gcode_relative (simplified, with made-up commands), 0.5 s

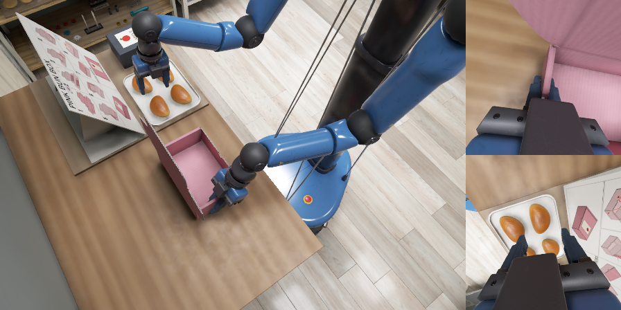R 566 -308 1034, 12 -1 -99, 99 -8 12, 69. L 606 102 935, 59 1 -81, 0 -100 0, 14. Base. Camera 742 373 1866, -27 -36 -89, -83 56 2

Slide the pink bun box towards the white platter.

T2 G91 G1 X0.0 Y0.0 Z0.0 A0.0 B0.0 C0.0 S10.4
M100 (base) -1.6 1.4 0.0
